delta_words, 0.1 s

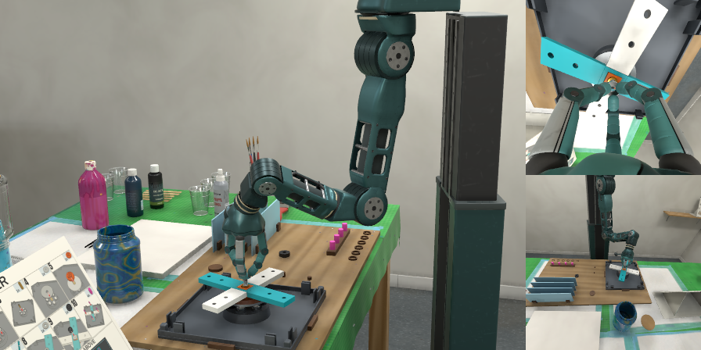R -56 621 1516, 0 100 -1, 75 0 -66, 12, tips 0 -13 153, 12 7 153, -13 8 153. Base. Camera 753, -1 25 97, 100 3 0

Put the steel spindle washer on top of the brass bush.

R right 1 down 5 away 1 close 12t500507497i490494495m509494495 B500500500
